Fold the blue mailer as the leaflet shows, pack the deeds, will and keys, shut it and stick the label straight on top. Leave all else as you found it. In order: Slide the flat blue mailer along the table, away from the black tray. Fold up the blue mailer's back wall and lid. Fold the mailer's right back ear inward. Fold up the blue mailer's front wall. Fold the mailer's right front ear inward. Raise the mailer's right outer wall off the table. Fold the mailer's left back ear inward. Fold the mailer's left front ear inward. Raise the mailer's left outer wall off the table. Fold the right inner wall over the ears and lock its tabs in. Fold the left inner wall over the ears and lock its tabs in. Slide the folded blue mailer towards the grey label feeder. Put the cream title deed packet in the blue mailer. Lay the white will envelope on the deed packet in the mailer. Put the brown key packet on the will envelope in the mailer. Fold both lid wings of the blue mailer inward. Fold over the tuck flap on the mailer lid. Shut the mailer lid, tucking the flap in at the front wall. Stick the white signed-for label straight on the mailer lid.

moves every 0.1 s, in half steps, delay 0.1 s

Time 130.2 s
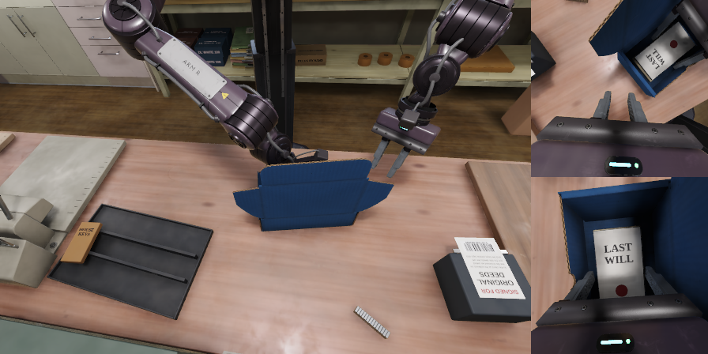C553 R514646339534594501503500400093e435551380 L558622341477594475426500567030e617530414

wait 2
R496454502e489476491
R494412506500502500500e470460488
R481408512500508500500
R459430523500514500500
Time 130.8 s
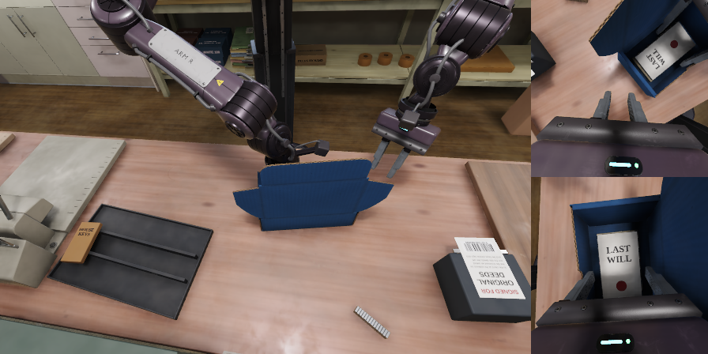C553 R513634339534594500502500400093e428545379 L558622341477594475426500567030e617530414

R433452528501522498500
R413472531501530498500
R400488526500534500500
R398494518498534499500
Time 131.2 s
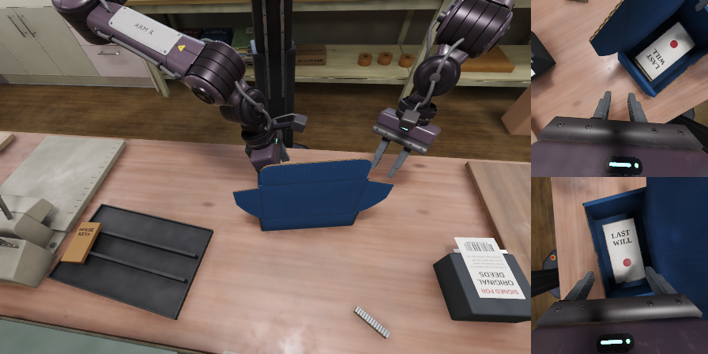C553 R497625345533594494483500401093e408543387 L558622341477594475426500567030e617530414

R397496510499534497500e423482555
R397498508501534498500
R398498506500534500500
R395500507500534500500
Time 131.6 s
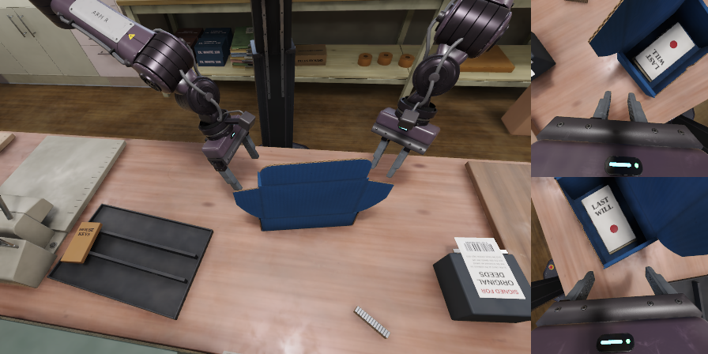C553 R474624347532594485457500410093e391539400 L557622341477594475426500567030e617530414

R395500502500534500500
R397502499500534500500
R401502485498534499500
R400504473498536499500
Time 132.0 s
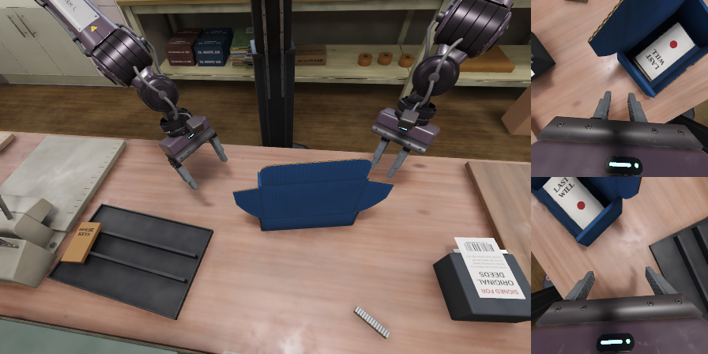C553 R451625346527594477435499424093e381533413 L557622341477594475426500567030e617530414

R403508465500536500500
R404508459500534500478
R407508458500534500500
R405508457499536502500
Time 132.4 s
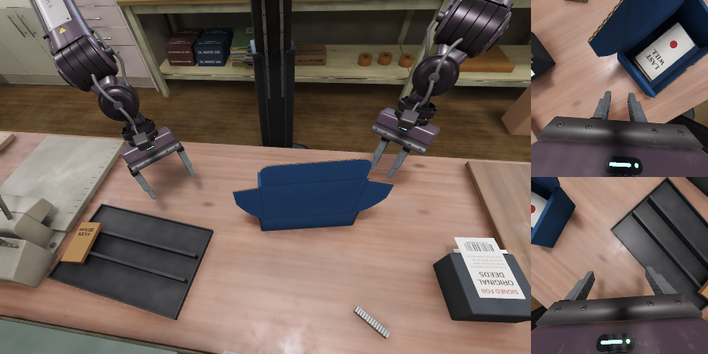C553 R429627337520593470417500444093e379531417 L557622341477594475426500567030e617530414

R405506457497536501500e502496492
R406506460498534499500
R404506459500534500500
R406508460500536500500
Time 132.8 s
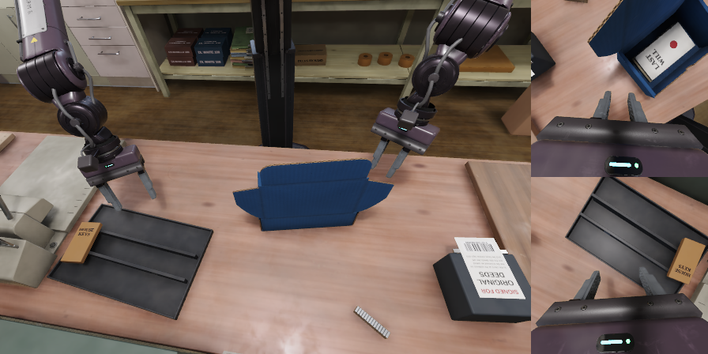C553 R407629327512593466405500468071e380531416 L557622341477594475426500567030e617530414

R406508460497536501500
R406508460497534501500
R404506459500534500500
R413504462500534500500
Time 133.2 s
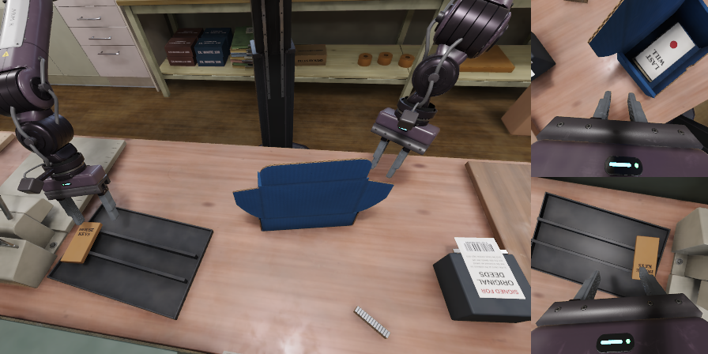C553 R386631318502593463400500495071e383535411 L557622341477594475426500567030e617530414

R447502479499522502500
hold
hold
hold
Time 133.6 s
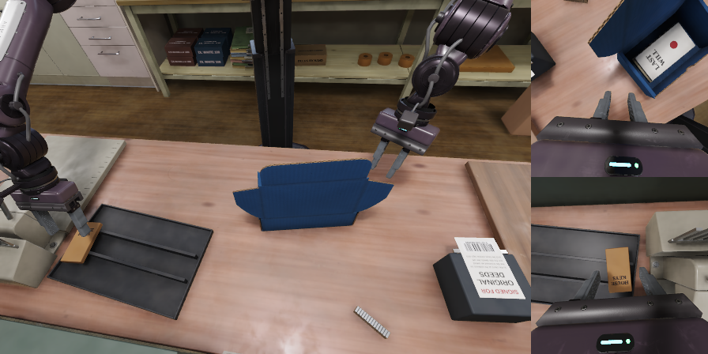C553 R376632313497593463400500508071e385536408 L557622341477594475426500567030e617530414

hold
hold
R503532502
R504560505500500500497
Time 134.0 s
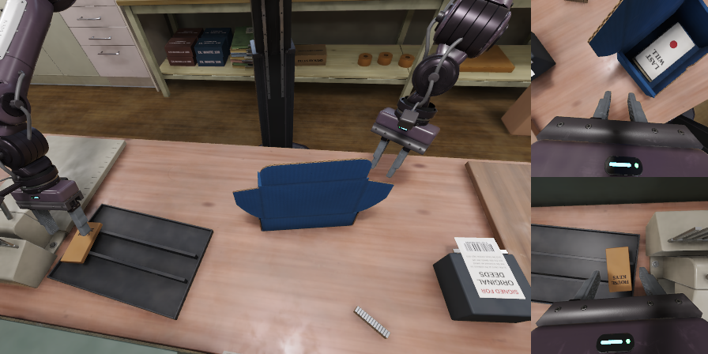C553 R376632313497593463400500508071e386538407 L557622341477594475426500567030e617530414

R504554505
R501530503
R502514504
R502504504500500500497
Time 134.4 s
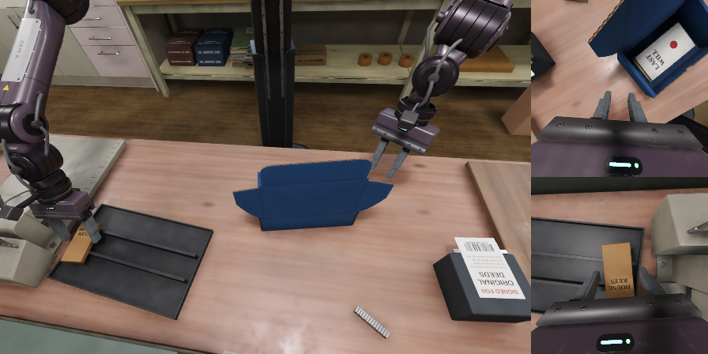C553 R376643313497593463400500508068e389542405 L557622341477594475426500567030e617530414

hold
R503498502500500500497
hold
R502498504499500502497
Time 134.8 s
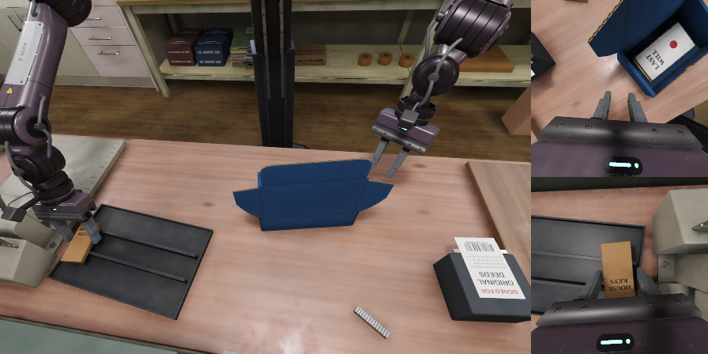C553 R377644314497593464400500508062e390542404 L557622341477594475426500567030e617530414

hold
R501496503500500500497
hold
R503496502500500500497
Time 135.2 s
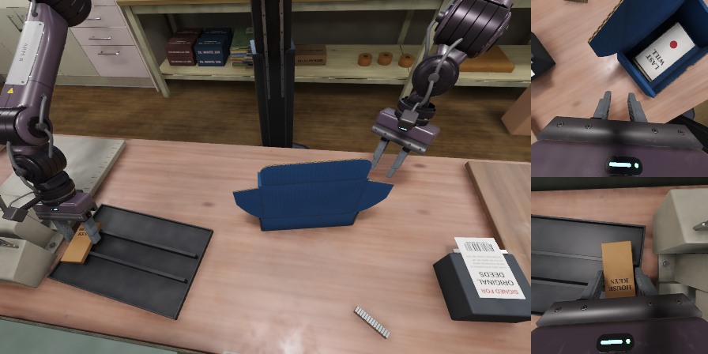C553 R376644314497593463400500508056e390542404 L557622341477594475426500567030e617530414

R503498502
R502498504498500499497
R502484504
R508448507e482470508
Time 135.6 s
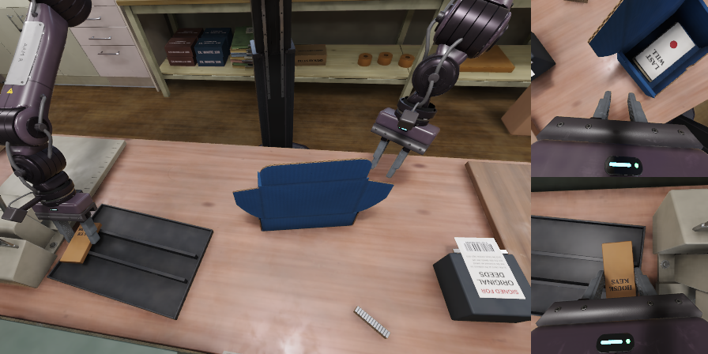C553 R377644314497593463400500508052e389542405 L557622341477594475426500567030e617530414

R519422511500496500500
R550436526500482500500
R580464537500470500500
R595480543500464500500
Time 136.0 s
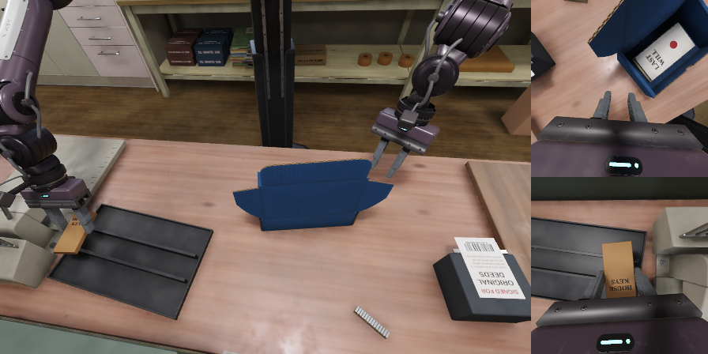C553 R382632316500593463400500502052e383535410 L557622341477594475426500567030e617530414

R601488544500462500500
R602490547500462500500
R604488548500464500500
R604488548500464500500
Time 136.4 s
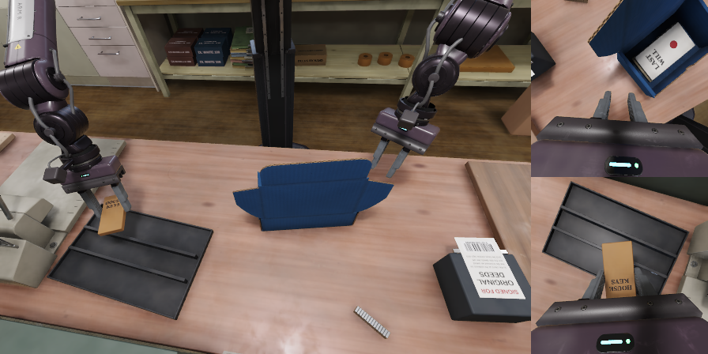C553 R406628327511593464404500470052e379531417 L557622341477594475426500567030e617530414

R601490549500464500500
R602490547500462500500
R602490547500462500500e505500487
R602488547501462498500
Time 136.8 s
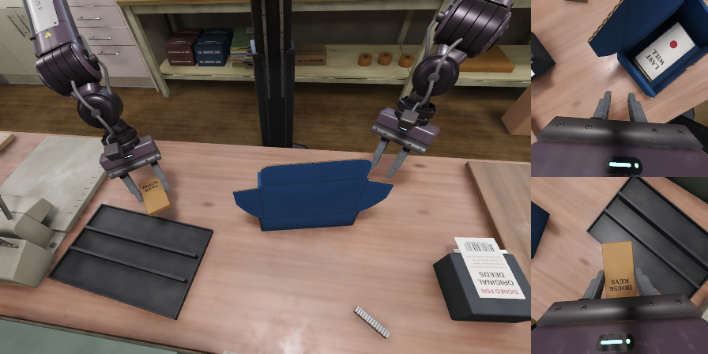C553 R429626337520593469417499445052e379531417 L557622341477594475426500567030e617530414

R601488544500464500500
R604492539500464500500
R606494528501464498500
R607494515500464500500
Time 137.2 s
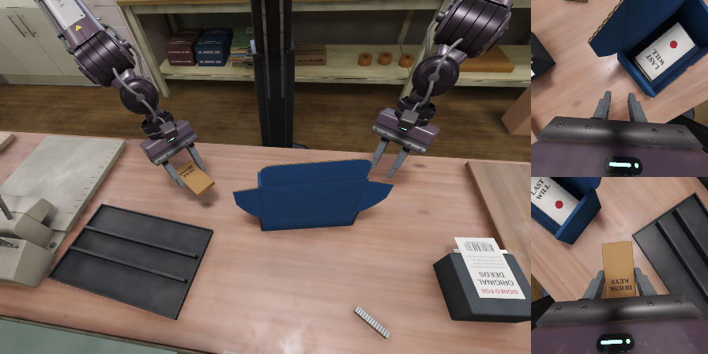C553 R451625346528593476435500424052e383534411 L557622341477594475426500567030e617530414

R608496504500464500500
R609498498500464500500e561528429
R609498498500464500500e569522429
R608498497500464500500e574520432
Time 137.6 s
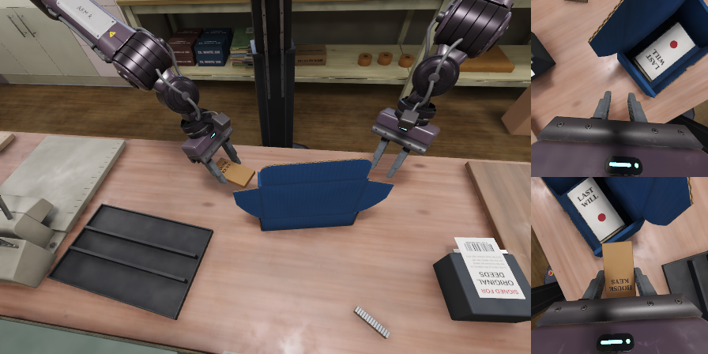C553 R475625347534593485459500409052e395540397 L557622341477594475426500567030e617530414

R607500494500464500500e581518436
R604504491500464500500e590516439
R602510482500464500500e599512444
R597518475500466500500e608508449
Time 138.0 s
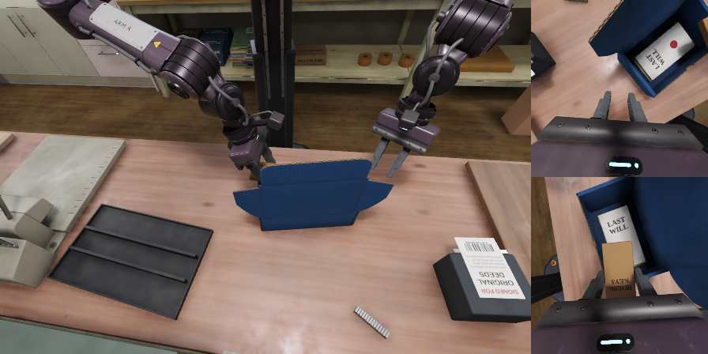C553 R499626345536593495486500401052e414544384 L557622341477594475426500567030e617530414

R584520474498470499500
R546510485498484499500
R510502499
hold
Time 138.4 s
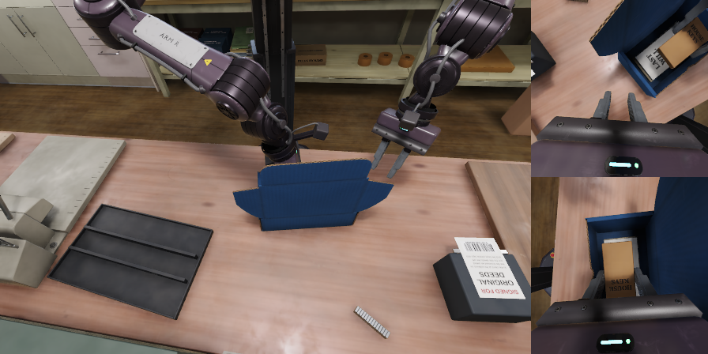C553 R514629340537593501503500400052e428544379 L558622341477594475426500567030e617530414

hold
hold
hold
R498500499
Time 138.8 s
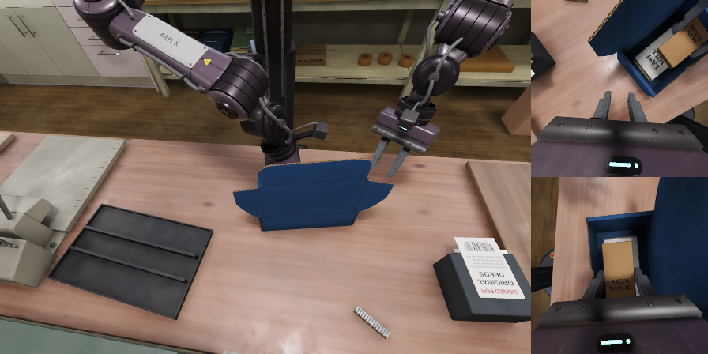C553 R513629340537593501503500400052e427544379 L557622341477594475426500567030e617530414

hold
hold
R498518499
R498538492
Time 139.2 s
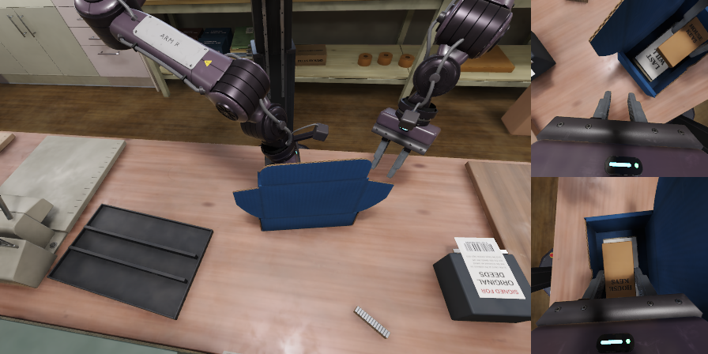C553 R513630340537593501503500400052e428545379 L558622341477594475426500567030e617530414

R500546493
R499544497
R499540502
R498532503500498500509
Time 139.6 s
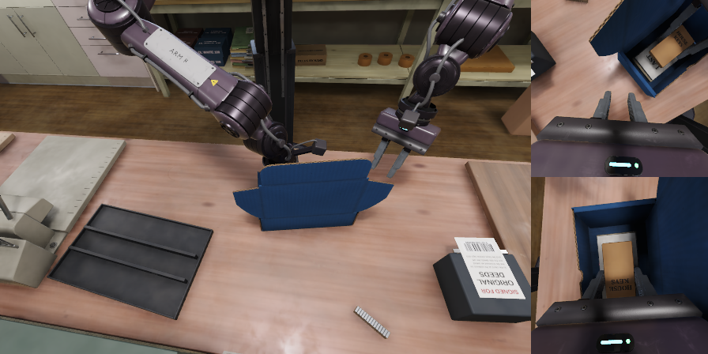C553 R513640338537593501503500400052e432549380 L558622341477594475426500567030e617530414

R499518502
hold
R496504502
hold
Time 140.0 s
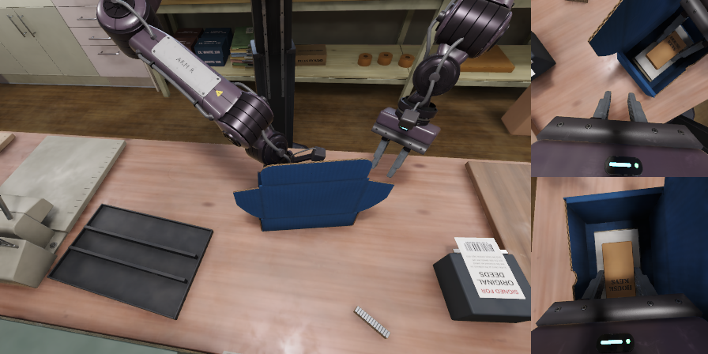C553 R513643338537593501504500400056e433550380 L558622341477594474426500567030e617530414

hold
hold
hold
R495462504
R493424505500502500461
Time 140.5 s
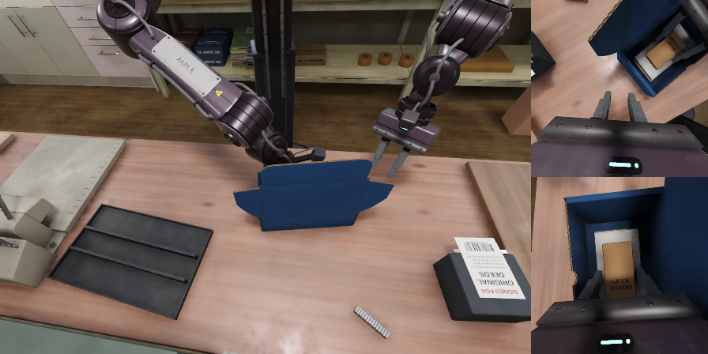C553 R513641338537593502504500400061e432549380 L558622341477594475426500567030e617530414

R477418503
R455438506501502498500
R431460504500504496500e436476514
R413476503501506494500
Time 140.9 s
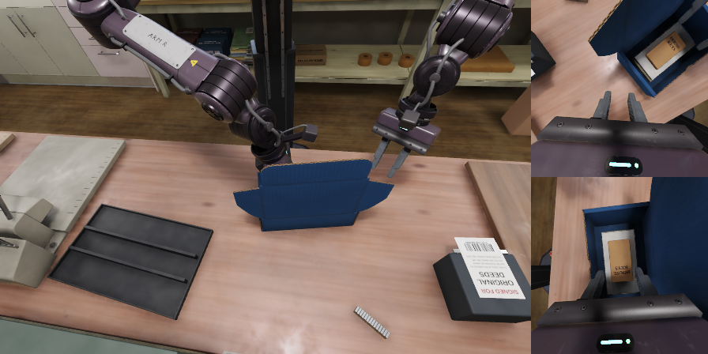C553 R504627339538592500501500400041e419543381 L558622341477594475426500567030e617530414

R406482504501506494500
R406482504500504496500 L495500501500502500492
R409482501500504496500 L483498502502516497500
R415480491501506494500 L470496499503530495500
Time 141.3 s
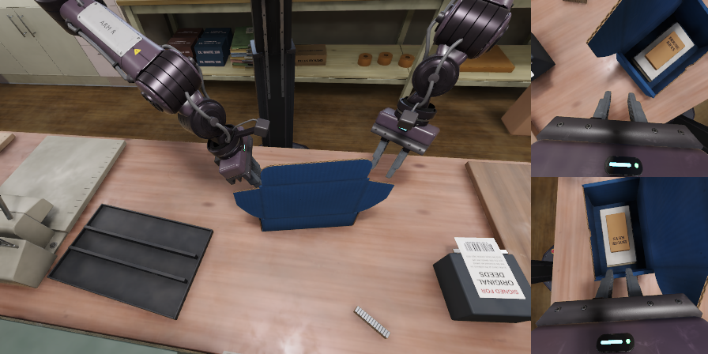C553 R484623339542591499497500400022e403540390 L556622341476594476429500571023e616530413

R427480467503506495500 L475492488504534493500
R441480446502504497500 L489490480504536493500
R455476430500504496500 L503486471504536493500e461478459
R463476428500506496500 L512484468504536493500
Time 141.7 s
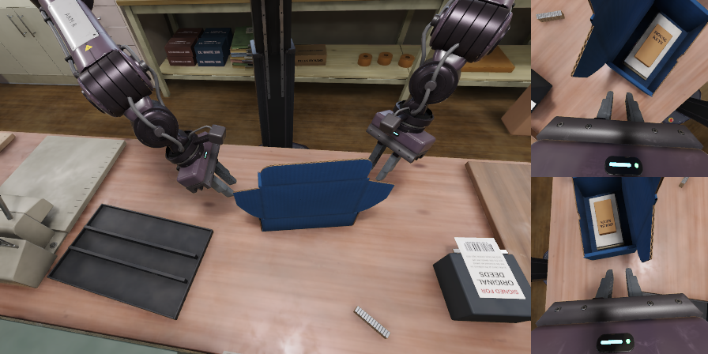C553 R470618327546589499493502400022e401537390 L553620337476596486451501587022e609527405

R479484456 L515482465504536493500
R493494489 L515484465504536493500
R500498504500500500500 L515482465504536493500
L516482468502536492500
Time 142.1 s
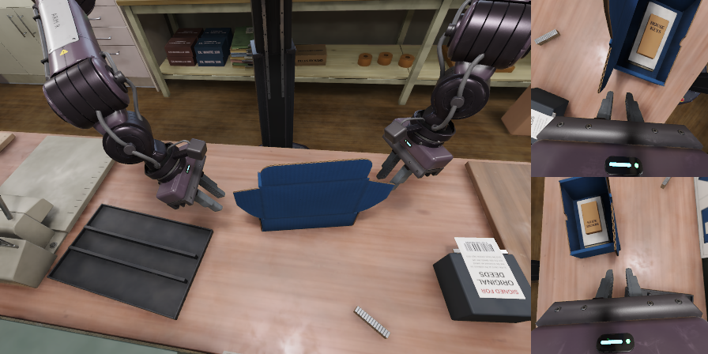C553 R467617321547588498492502400022e403535388 L556617328478598496477499597022e598523397

L515482465502536492500
L515484465503534495500
L509488480502520497500
hold
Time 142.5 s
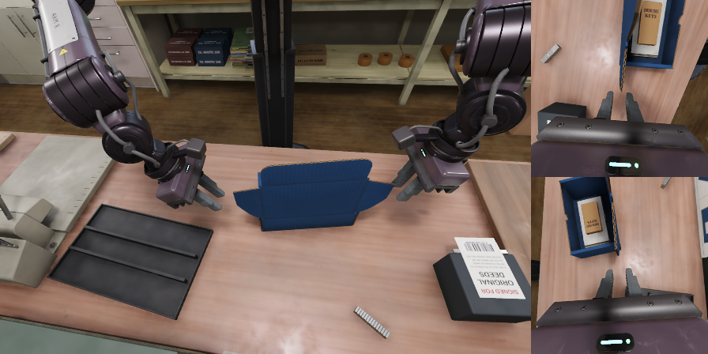C553 R467617321547588498492502400022e403535388 L559614321482598502500498600022e585520390

hold
L503498506
hold
hold
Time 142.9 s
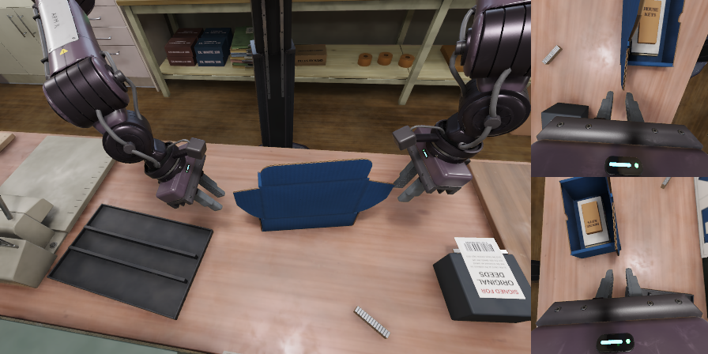C553 R467617322547588498492502400022e403535388 L559613321482598502500498600022e585520390

L501500505
R502498504 L500498507
hold
hold
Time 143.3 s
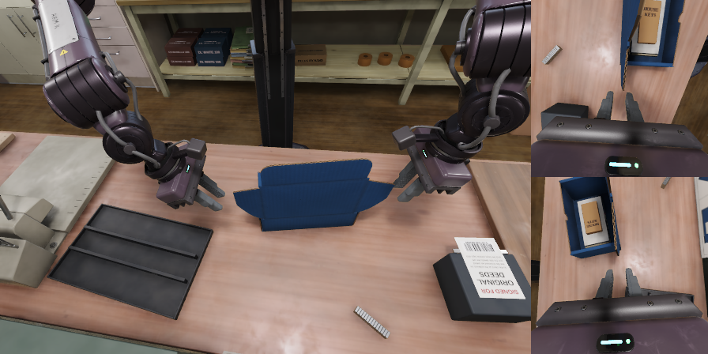C553 R467617321547588498492502400022e403536388 L559613321482598502500498600022e586520390

hold
hold
R517498498498500499496 L494500503498504499496
R535498495 L481498501497508501500
R549498496 L466498503
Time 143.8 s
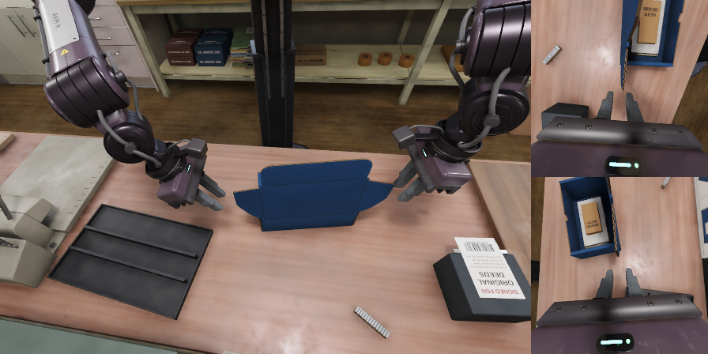C553 R469617321547588498492502400022e405536387 L558613321483598502502499600022e585520390

R550498497499502502500 L456498505500502500500
R535498499499502502496 L467500506
R517498503 L483498506500500500496
R505498503498500499496
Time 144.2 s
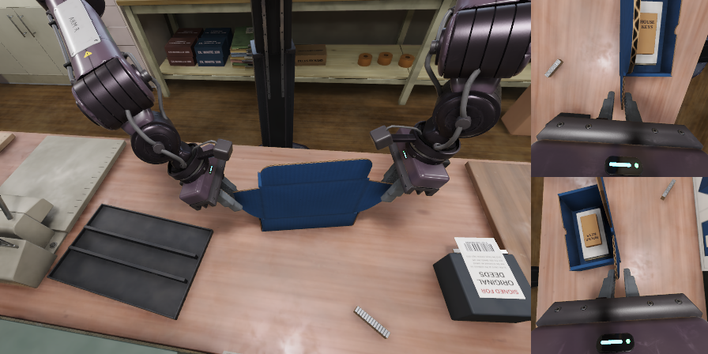C553 R478617320547588497491501400015e409537385 L550613321483598502503499600014e582520389

L500498504500500500496
R501498503500500500497
L501498505500500500497
R501498503500500500497
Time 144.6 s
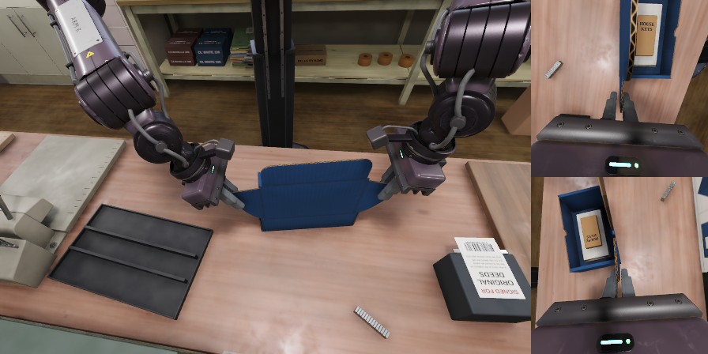C553 R478617320547588497491501400007e409537385 L550613321483598502503499600004e581520389

L502498504499500502497
hold
L501498505500500500500
hold
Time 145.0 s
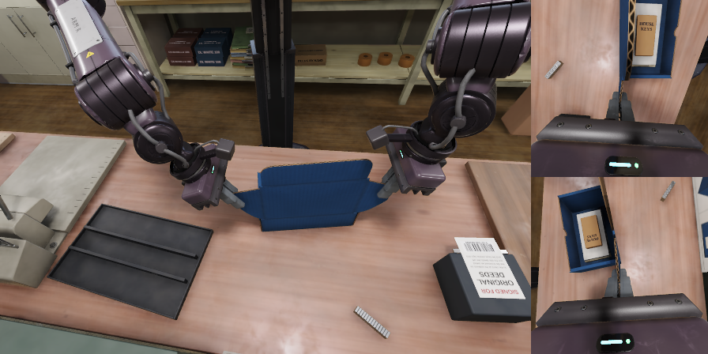C553 R478617320547588497491501400002e408537385 L550613321483598502503499600002e582520389

hold
L501498505500500500506
hold
R500496504
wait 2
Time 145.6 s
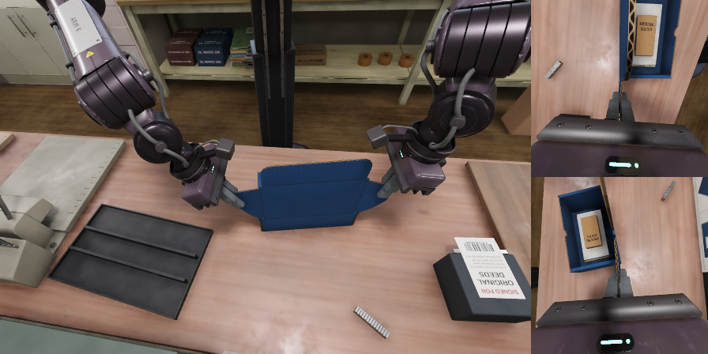C553 R478617320547588497491501400002e408537385 L550613321483598502503499600002e582520389

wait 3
R501498505497512501500e494498503 L504498509497486501500
R502498508496526500500 L505498512496472500500
R504498514496530500500 L503498515496466500500
R503498511496530500500 L502498513496466502500
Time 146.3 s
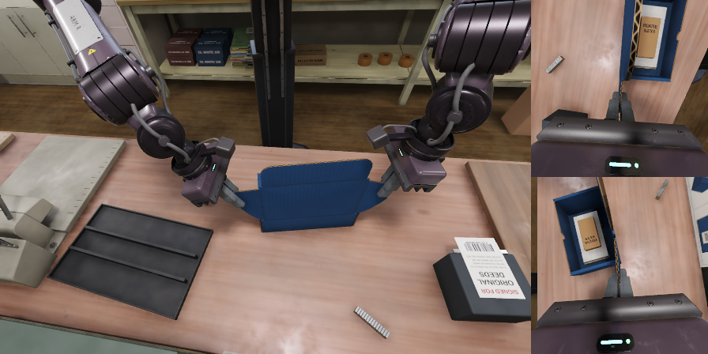C553 R479617321546588489479499402002e403538389 L550613322483599497490501599002e588521391

R504498509496530500500 L499498509496466502500e520506509
R504500509497530498500 L499500509496466502500e518502508
R504500509497530498500 L499500511496464502500e518508508
R507498508497530498500 L499500511496464502500
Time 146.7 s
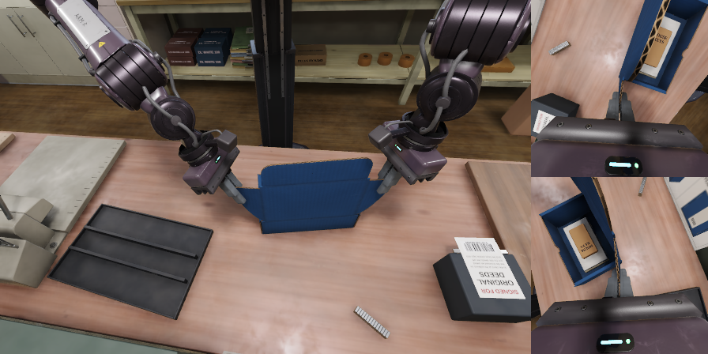C553 R480617323543587477457497410002e399540393 L549613324484598490465504594002e594522394

R507500508495530497500 L497498510495466501500
R507500508495530497500 L498500508494466503500
R509500508497530498500 L495500509495466504500
R509500505497530498500 L496500507495466504500
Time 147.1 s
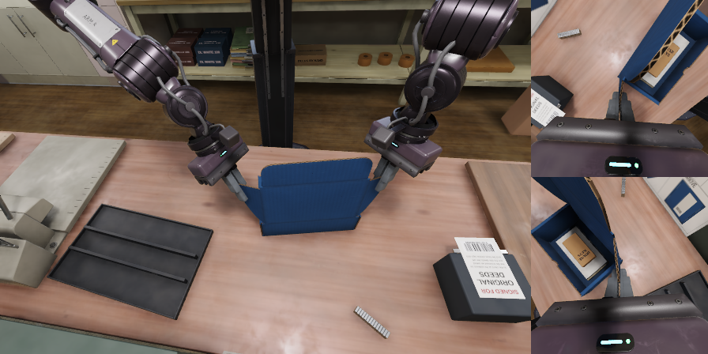C553 R481617324537586465438495422002e398542395 L548614325486598483442506581002e598524397

R509502508495530497500 L494500506495466504500
R510500506495530497500 L493500505495466504500
R510500506497530498500 L492500507495466504500
R511500504495530497500 L492500507495466504500
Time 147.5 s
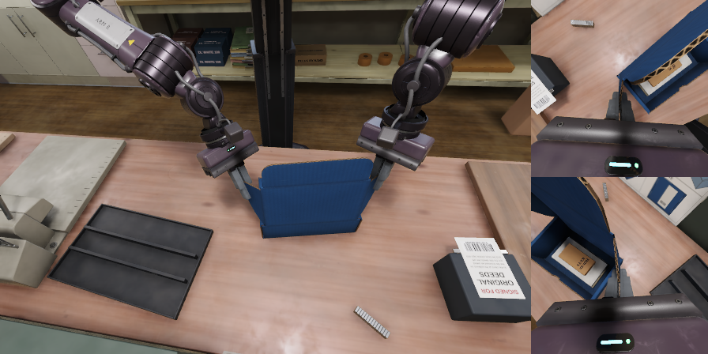C553 R483617325530584454421494438002e399546396 L547614326490597477423507563002e600527398

R511502504496530495500e515512490 L493502505495466504500
R512500502496530495500 L491502504495466504500e495506497
R512500502495528497500 L491500504494466506500
R512500502496528495500 L492500502494466506500
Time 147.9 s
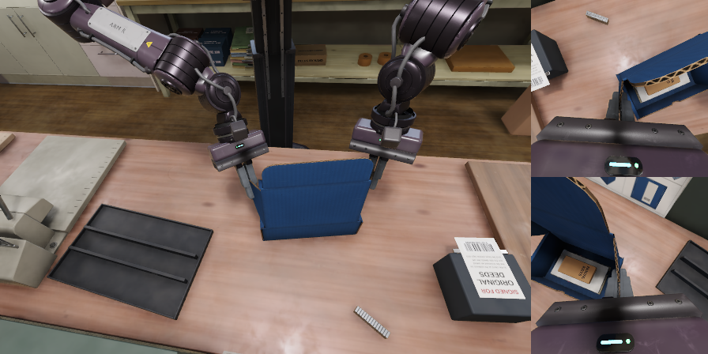C553 R485618325520581446409495458002e402549395 L545614327494596471409506540002e600529398

R512500502496530495500 L490502501494468506500
R513500501496530495500 L490502501494468506500
R512500500496528495500 L488500500494466506500
R512500500496528495500 L488500500494466506500
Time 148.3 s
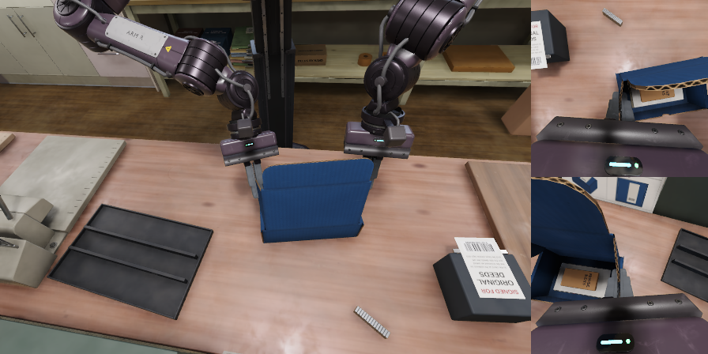C553 R488618325510579440402497480002e407554393 L543615327498594467401503516002e598531398

R512502500496528495500 L489502499494468506500
R513502498494526494500 L491502499492470507500
R510506503484516496500e510492490 L494506503484482504500
R507510508473506498500e492464482 L497512510474494501500
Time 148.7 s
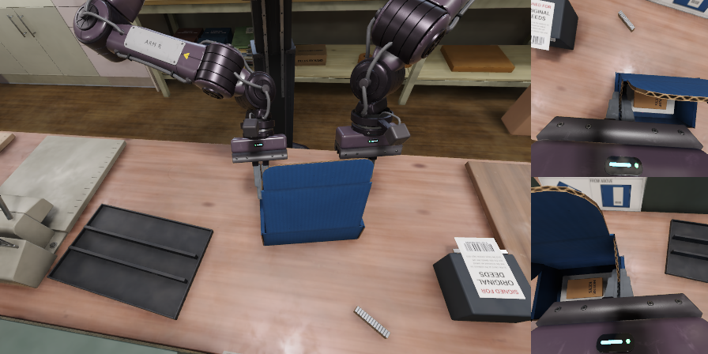C553 R490619324501576435400501500002e412557392 L541616326502593462400499492002e597534398

R503514511470500499500e495450472 L498514515469500501500
R501516510470498499500 L498516515470502499500
R500518507470498499500 L499518511469502498500
R501520505470500499500 L499518509468500500512e518506517
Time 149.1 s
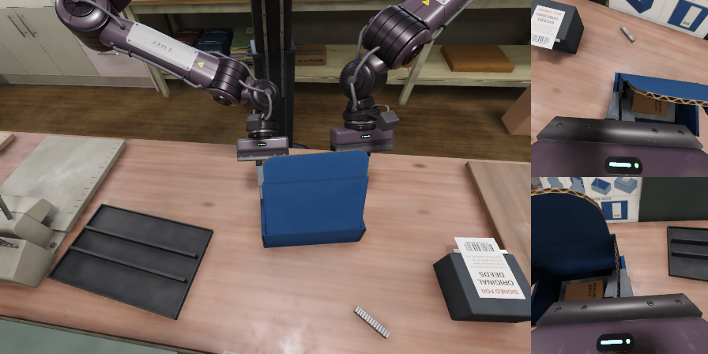C553 R491623326501560420400503501002e414545384 L541619328503582443400498492002e604538404

R501520505470500499500 L499518509469500501500
R500518504472500500500 L499518509472502500500
R499510502483500502500 L500510507484500500500
L501500503
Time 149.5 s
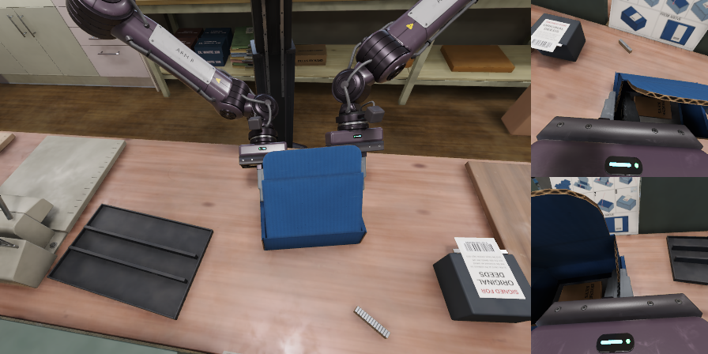C553 R491627326502541409400503500002e430539376 L541624330504568427400497492014e606538405

R498500503
hold
R498500503498500499500
hold
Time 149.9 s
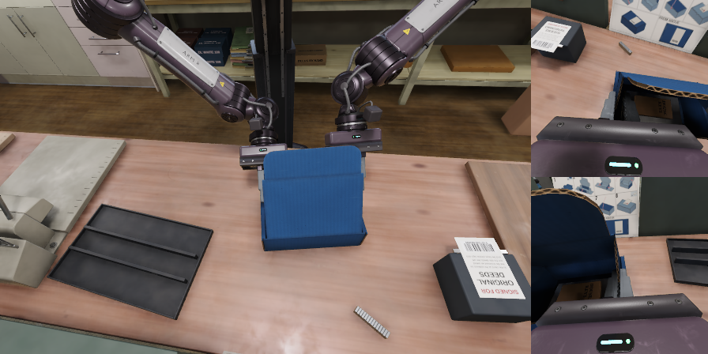C553 R491627326501541409400503500002e430539376 L541623330504567426400497492014e606538405

hold
hold
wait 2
L498500499
hold
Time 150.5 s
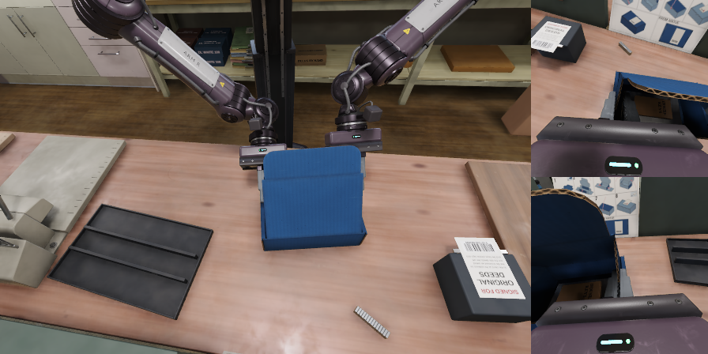C553 R491627326501541409400503500002e430539376 L541623330504567426400497492014e606538405

hold
hold
L503468532500510493500
R501498503 L509440556500520488500
L521440544501528489500e547446531
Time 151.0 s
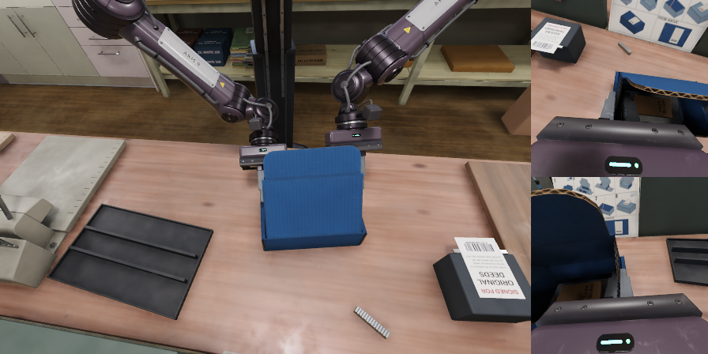C553 R491627326501541409400503500002e430539376 L541619334502567426400500497014e611534408

L527452522503532490500e544444532
L524458507503534490500e535450532
L516458500502536492500
L506456494502536492500
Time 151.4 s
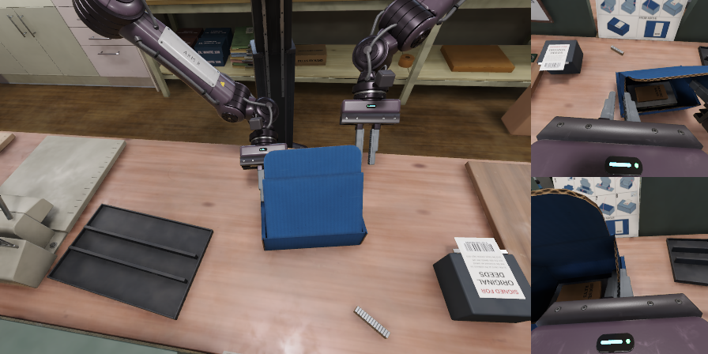C553 R491627326501541409400503500002e430539376 L546609338489569428403507522014e619522416

L496456491503534490500
L491454488503534490500
L487454486502536492500
L481458489502536492500e495472493
